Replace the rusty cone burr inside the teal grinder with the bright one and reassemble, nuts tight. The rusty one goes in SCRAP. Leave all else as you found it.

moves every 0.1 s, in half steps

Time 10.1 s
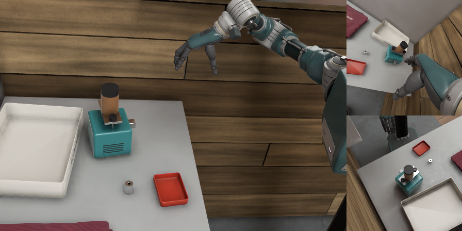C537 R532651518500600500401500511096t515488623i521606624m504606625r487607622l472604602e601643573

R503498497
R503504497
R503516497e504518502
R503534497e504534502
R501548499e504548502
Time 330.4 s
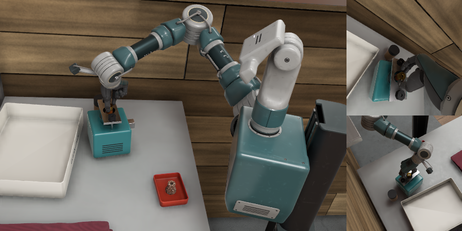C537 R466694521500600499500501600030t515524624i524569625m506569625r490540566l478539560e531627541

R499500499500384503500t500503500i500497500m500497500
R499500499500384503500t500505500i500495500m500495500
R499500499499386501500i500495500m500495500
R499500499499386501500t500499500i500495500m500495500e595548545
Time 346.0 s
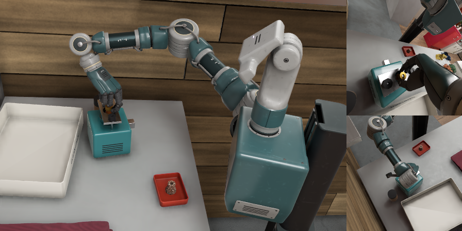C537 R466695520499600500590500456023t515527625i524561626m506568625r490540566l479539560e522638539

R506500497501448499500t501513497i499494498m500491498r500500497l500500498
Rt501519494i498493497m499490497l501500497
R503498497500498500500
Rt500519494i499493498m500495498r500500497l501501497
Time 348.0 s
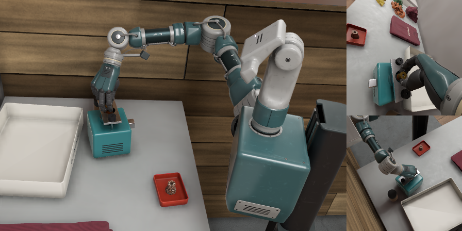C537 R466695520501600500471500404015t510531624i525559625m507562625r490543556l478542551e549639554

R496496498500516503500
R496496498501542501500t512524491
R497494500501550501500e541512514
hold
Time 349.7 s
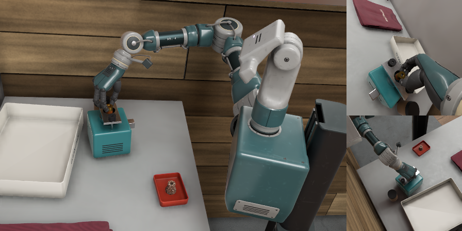C537 R465695521501600500429500429016t510530624i525562626m505559623r490543556l478542551e560641557

R504498496501460501500t501498500i500502500m500502500
R502498496501422501500t501498500i500502500m500502500
R502498496501400501500t502495500i499506500m500505500r500499501l500499501
R502498496500394500500t502496500m501508501r500499502
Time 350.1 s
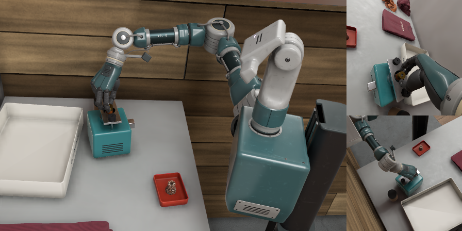C537 R465695520500600501466501406022t511527624i525565626m505563624r490543556l478542551e551641554

R504498496499392501500t503497500m501508501r500498506l501498505
R504498496499392501500t503504500i499494499m501499501r500498509l501498508
R504500496501392501500t502506501m500497501e411496453
R503502497501392501500t501505500i499493499
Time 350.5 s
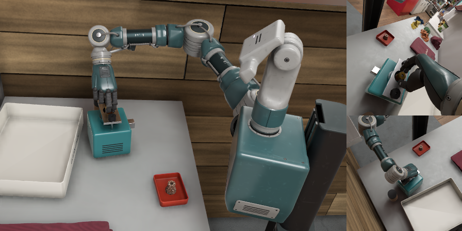C537 R466695520500600500538500408023t514527624i524564625m506566625r490540565l478539559e533641547

R506502497501392501500t501502500i500495500m500495500
R506502497500400500500t500500499m500495500
R506500497503434500500i500501500m500495500
R503500497503472500500m500495500
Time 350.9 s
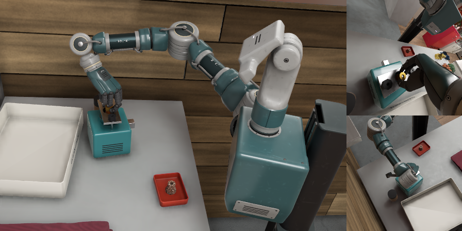C537 R466695519500600499586500449020t515526624i524561626m506561625r490540566l478539559e522641540

R503498500t500501500m500495500
Ri500501500m500495500
Rt500506499i500497500m500498499
R500500500500516500500t501514497i499494499m500495497r500500498l501500498
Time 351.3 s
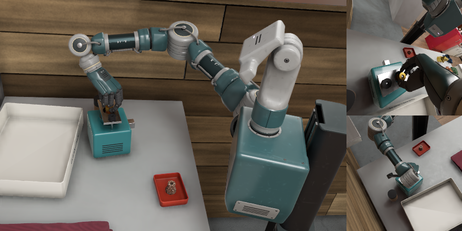C537 R466695520500600500587500451020t515525625i524562625m506559626r490540566l478539559e522641539

R496500501501542499500t502522494i498490497m499491495r500500497e514498509
R496498501501564499500t502523492i498490496m499489494l501500497
R497498500501572501500t504519494i498491497r500500497
R499498499501574501500t506520494i498489496m500486493r500500497l501500497
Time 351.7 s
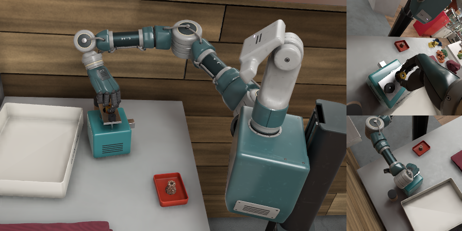C537 R466695520501600500569500428016t511530623i524561625m506561626r490540563l479539557e526641543

R500496500500574500500t508521493i498488496m500485493
R500496500500560500500t509522493i498487495m499485493r500500497l500500498
Rt511522492l500500498
Rm498484492r500501497
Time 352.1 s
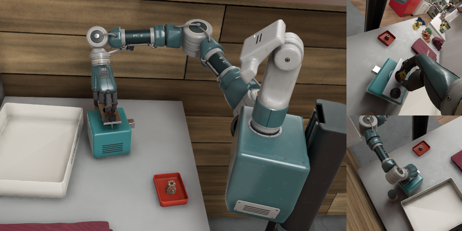C537 R466695520501600500531500405015t510531623i525560625m506561626r491540559l479539554e534641548

hold
Rt511521492l500501499
R501496499500506500500t511523492i496486495m501484492r499501499l500501499
R500496500500526500500t511524491i496485494m501484492r499501499
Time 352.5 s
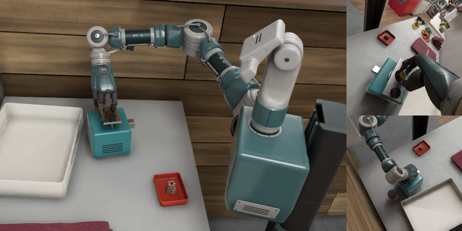C537 R465695520501600500530500405014t512531623i525561625m504560625r490541557l479540552e534641548

R501496501501546501500t511524491l500501499
R503498503501558501500i496483493r500501499
R506498503500562500500i496482493m500489494l500501499e555496523
R506498503500562500500
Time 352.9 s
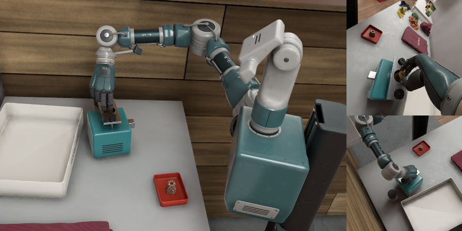C537 R465695520500600500502500400012t511532623i524562625m505556624r490542556l478541551e543641552

R504498502500558500500t513524491r500501499
R506498500500538500500
Rt515522491i497480492m501496498l500501500
R511496497501504499500m501498499
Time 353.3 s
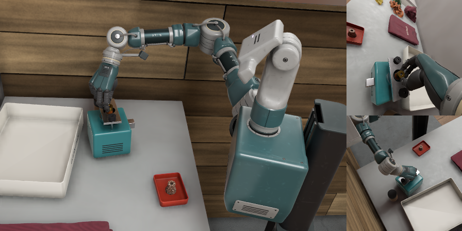C537 R464695521500600499470499405007t510535622i524563626m505550621r490543556l478541551e550641554

hold
hold
R511498497t515521491i496479491m500497499
R511498497501494499500t508511497i498489497m500499500
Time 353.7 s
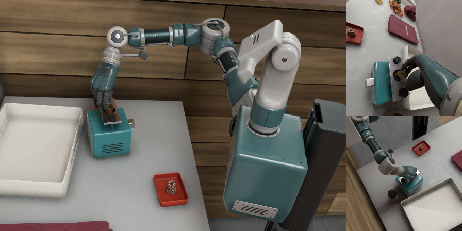C537 R464695521500600500469500405007t511535622i523563626m506552622r490543555l478542551e550641554

R511498497501486499500t500499500i501500500m500499500
R511498497501484499500i501500500m500501500
Rt500498500i500501500m500502500
Rt501498500i499501499m500502499
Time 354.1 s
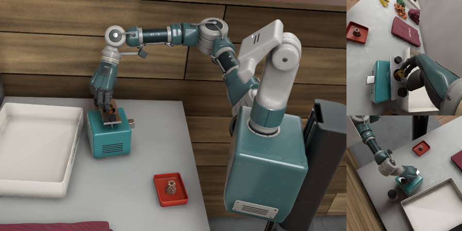C537 R464695521500600500476500403011t510534622i525567626m505553623r490543555l478542551e548641554

Rt500497500i499501499m500502499
Rt502493501i499505499m501513501r500498504l501498502
Rt503493501m501517502r500499503l500499502
Rt503494501m502519503r500498507l500499504
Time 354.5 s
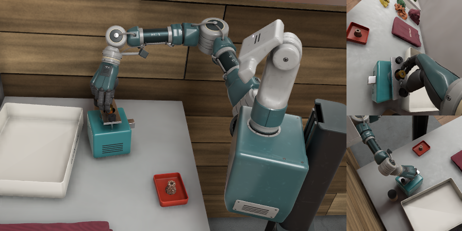C537 R465695521500600500476500403028t513527623i523572625m506568624r490542558l478541553e548641554

Rt502497501i500499500m502513502r500499504l500499503
R499496499i500497500m501501501l501497504
R499488499500498500500t501495501i500502500m500500501r500500502l501498503
R500472497500496500500t501490500i500509500m499504500l501500504
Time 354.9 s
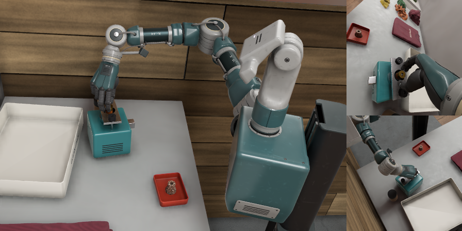C537 R465694521501600500477500403033t514524624i523571625m507573625r490540563l479538557e548641554

R501460499500490500500t501485500i500514500m499512500r500500502
R498460504501474501500t500482500i500517500m500516500r500500502
R497470511501456501500t500485500i500514500m500514500r500500502
R492486518500430500500m500509500
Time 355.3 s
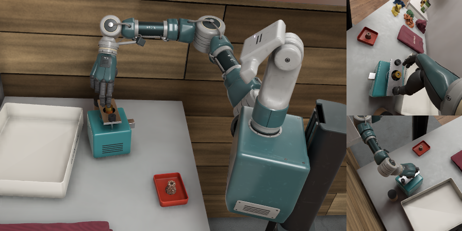C537 R465687523500600500499500400073t515503625i524591626m506591625r490540565l479539560e544639552

R491494525500410500500
R489500527500398500500e402498444
R492500527501396501500
R494500522501408501500e425486442
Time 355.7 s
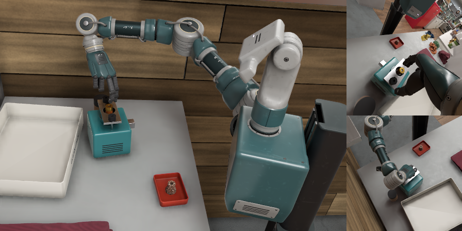C537 R462687528499600500562500422077t515501624i524593625m506593625r490540566l479539560e526638542

R495502518500424500500e441464438
R497500517501436499500e447442429
R497498520503430500500e450440424
R494498525501412501500e458454430
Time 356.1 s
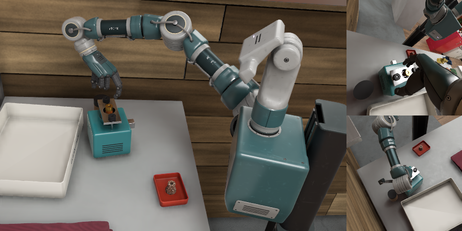C537 R461687533500600500592500460077t515501624i524593625m506593625r490540566l479539560e516629529

R492500530500396503500e474478458
R492502530500390500500e496500496
R492502530500390500500e515506519
R492500530500390503500e526490525
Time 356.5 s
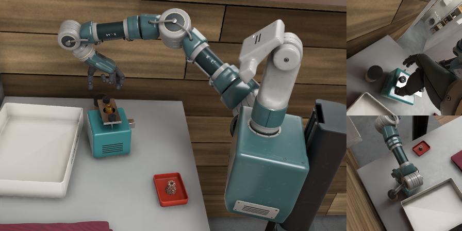C537 R459687539500600500594500533077t515501624i524593625m506593625r490540566l479539560e515625526

R491498528500390503500
R492498527500390503500e547484538
R491500525500390500500e557498551
R489500527499390501500e568518565
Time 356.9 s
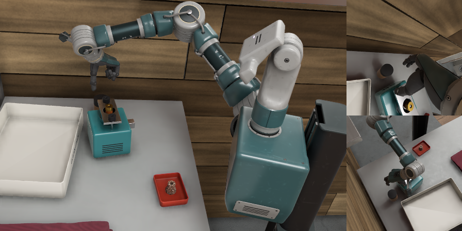C537 R457687544500600499554500584077t515501624i524593625m506593625r490540566l479539560e524622533

R489500527500392503500e575536573
R491504528500392503500e583554576
R492516527500394503500e585558569
R492534527500398503500e582554557
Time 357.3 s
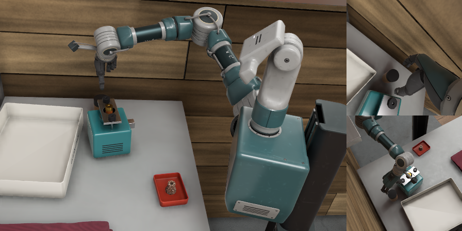C537 R455689551501600499474501597077t515501624i524593625m506593625r490540566l479539560e540631547

R492548521500410503500e571554546
R494554517500426503500e553560535
R497550511500446503500
R500542508499468501500
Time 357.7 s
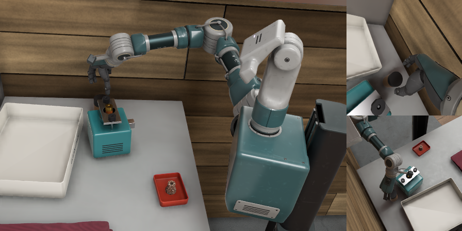C537 R453698555500600500435500576077t515501624i524593625m506593625r490540566l479539560e551641555

R501528501499484501500
R501516499
R503506497
hold
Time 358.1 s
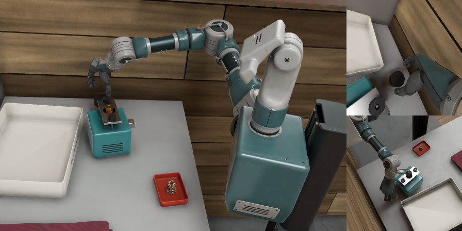C537 R453702555500600499429500571077t515501624i524593625m506593625r490540566l479539560e553643555

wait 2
Rt500499500i500501500
Rt500497500i499504500m500502500r500499505l500499501
Rt500493500i499509500m499506500r499499523l501497513
Rt500490499i498511499m498510500r496527550l499509538
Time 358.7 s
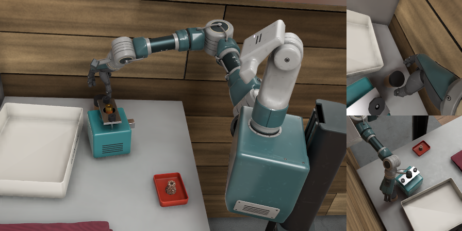C537 R453702555500600499430500571088t515495624i523600626m506597625r490538581l480536568e553643555

Rt500491499i498508499m498511500r496561549l493541546
Rr498561529l491562529
Rr501536506l494551506
Rr501515498l499529493
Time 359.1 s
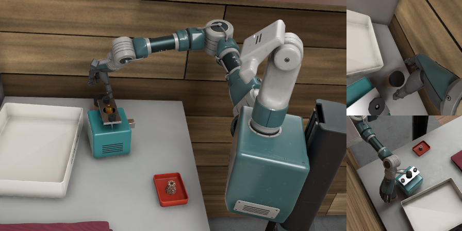C537 R453702555500600499430500571096t515488623i521604625m504606625r488600623l471596606e553643555

Rr500508499
Rl500506497
Rl500502499
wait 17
R500502500t500507502i500498501m500497500r500497500l500498501
R499510501t500509502i500492501m500492500r500492500l500494503
